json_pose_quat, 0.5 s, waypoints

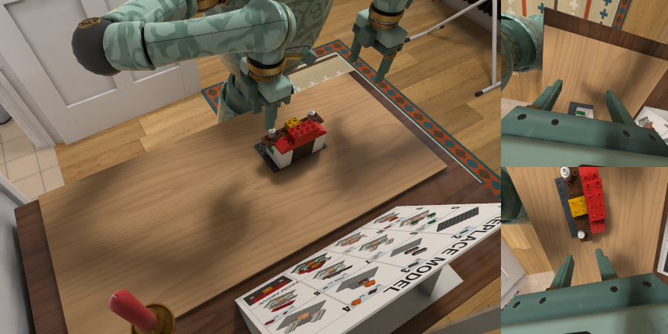R 452 -263 945, 0 0 -100, 100 2 0, 41. L 430 40 939, 0 -1 -100, 100 2 0, 80. Base. Camera 872 -528 1470, -50 28 -82, 49 87 0
{"right": {"position": [0.452, -0.263, 0.945], "rotation": [0.001, -0.699, -0.715, -0.001], "gripper": 0.041}, "left": {"position": [0.430, 0.040, 0.939], "rotation": [0.004, 0.700, 0.714, 0.000], "gripper": 0.080}, "base": [0.000, 0.000, 0.000]}

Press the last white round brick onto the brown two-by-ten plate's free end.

{"right": {"position": [0.455, -0.342, 0.975], "rotation": [-0.002, -0.699, -0.715, 0.000], "gripper": 0.080}, "left": {"position": [0.430, 0.039, 0.939], "rotation": [0.002, 0.700, 0.714, 0.000]}}
